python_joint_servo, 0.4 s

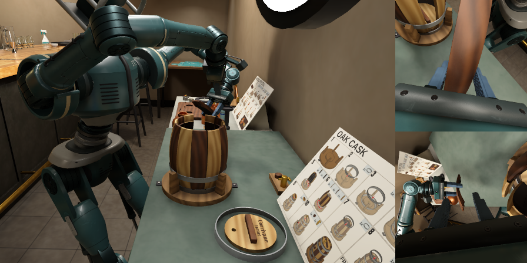R joints 121 0 -103 79 -31 51 49, 383 203 335, -17 63 -76, 19 -74 -65, 46. L joints 11 112 -35 112 150 -73 63, 272 356 170, -19 -68 -71, -96 29 -3, 48. Torso joints 378. Base. Camera 784 -668 531, -45 82 -36, 87 50 4
right.servo_j([2.120, 0.004, -1.803, 1.383, -0.541, 0.897, 0.850])
right.gripper.move(0.046)
left.servo_j([0.188, 1.957, -0.615, 1.955, 2.619, -1.282, 1.101])
left.gripper.move(0.048)
torso.move(0.378)
base.move(0.000, 0.000, 0.000)

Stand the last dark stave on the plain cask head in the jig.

right.servo_j([2.121, 0.007, -1.804, 1.389, -0.541, 0.896, 0.851])
left.servo_j([0.226, 1.651, -0.445, 1.887, 2.743, -1.205, 1.564])
left.gripper.move(0.039)
